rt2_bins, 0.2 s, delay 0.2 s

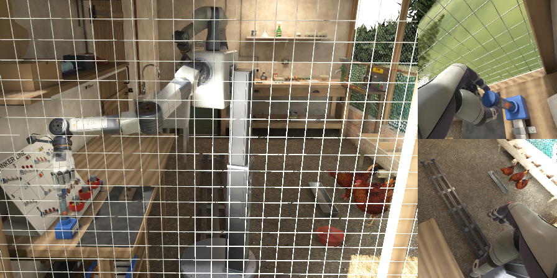R 300 -251 1349, 38 -8 -92, -61 -77 -18, 96, tips 15 -12 123, 21 106 124, 4 106 125, -13 107 122, -28 104 102. L 368 770 1034, 0 0 -100, 57 -82 0, 17, tips 15 -24 124, 15 -69 125, 6 -44 74, -10 -40 66, -21 -39 60. Base. Camera -456 1618 1571, 29 -91 -31, -95 -31 1

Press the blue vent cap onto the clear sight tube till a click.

0 128 128 128 128 128 128 0 128 128 128 128 128 128 128 128 128 128 128 128 128 128 128 128 128 130 128 128 128 216 128 128 128 129 130 128 128 128 127 128 128 128 128 128 127 128 128 128
